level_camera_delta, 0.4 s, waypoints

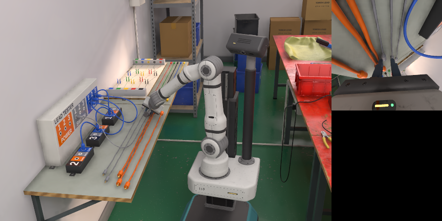R -142 867 1958, -29 64 71, -83 -54 15, 21. Base. Camera 897, -2 41 91, 100 5 0

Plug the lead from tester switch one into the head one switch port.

R492513501489500443501 B500500500
